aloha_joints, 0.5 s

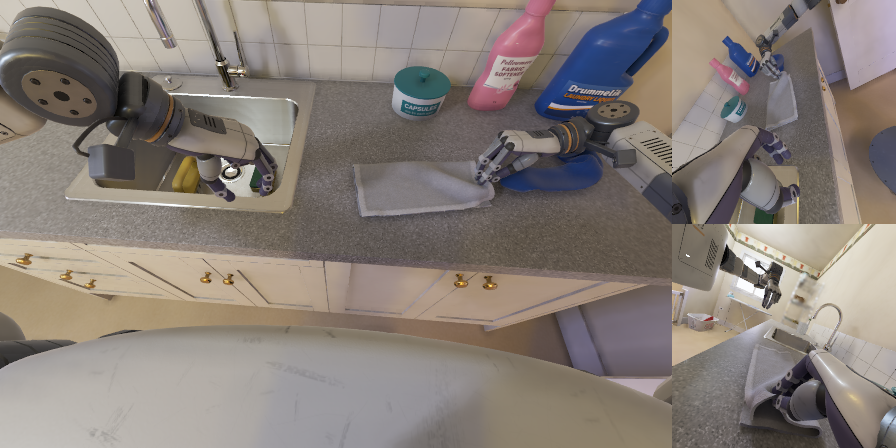R joints 62 57 -67 67 145 -88 -80, 516 -290 46, -24 50 -83, 11 86 49, 0, tips 14 38 126, 24 50 126, 5 50 127, -10 43 56, -22 41 51. L joints 98 73 -82 139 100 -64 6, 361 170 155, -2 5 -100, -47 88 5, 36, tips 15 -21 125, 24 -72 125, 6 -73 125, -10 -40 66, -21 -39 60. Torso joints 695. Base. Head 5 59. Camera 117 5 480, 51 4 -86, 8 -100 0
[1.712, 1.267, -1.436, 2.422, 1.738, -1.124, 0.106, 0.38, 0.015, -0.021, 0.125, 0.024, -0.072, 0.125, 0.006, -0.073, 0.125, -0.010, -0.040, 0.066, -0.021, -0.039, 0.060, 1.077, 0.994, -1.170, 1.165, 2.534, -1.534, -1.401, 0.00, 0.014, 0.038, 0.126, 0.024, 0.050, 0.126, 0.005, 0.050, 0.127, -0.010, 0.043, 0.056, -0.022, 0.041, 0.051, 0.695, 0.000, 0.000, 0.000, 0.079, 1.036]

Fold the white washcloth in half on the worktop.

[1.712, 1.267, -1.436, 2.423, 1.737, -1.124, 0.107, 0.38, 0.015, -0.021, 0.125, 0.024, -0.073, 0.125, 0.006, -0.073, 0.125, -0.010, -0.040, 0.066, -0.021, -0.039, 0.059, 1.082, 0.911, -1.173, 1.051, 2.506, -1.558, -1.432, 0.00, 0.017, 0.058, 0.119, 0.021, 0.042, 0.123, 0.005, 0.040, 0.122, -0.010, 0.044, 0.055, -0.021, 0.041, 0.052, 0.695, 0.000, 0.000, 0.000, 0.079, 1.036]
